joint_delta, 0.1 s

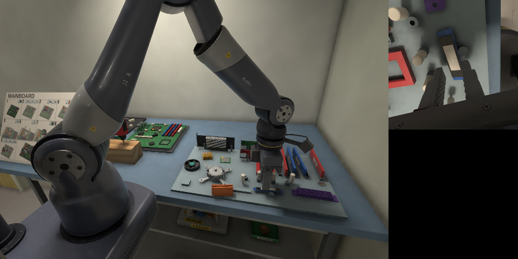R joints 61 44 91 0 45 23, 278 -391 43, 0 1 -100, -99 -11 0, 26. Torso joints 539. Base. Camera -183 -334 424, 86 28 -42, 27 -96 -7

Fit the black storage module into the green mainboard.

R501509513501472498500 B500500500
